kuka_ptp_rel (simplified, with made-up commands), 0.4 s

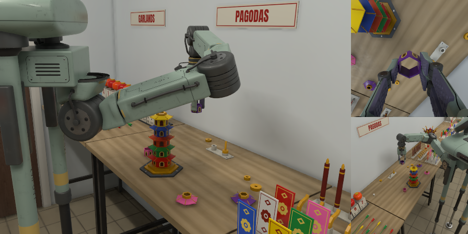R joints 12 107 -73 104 -70 101 -56, 561 316 228, 1 0 -100, 47 88 1, 36. Torso joints 617. Base. Camera 402 -844 507, 7 96 -27, 100 -7 1

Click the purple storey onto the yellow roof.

PTP_REL {A1 4.92, A2 4.76, A3 5.34, A4 10.17, A5 8.28, A6 -1.85, A7 23.52}
GRIP(0.5)
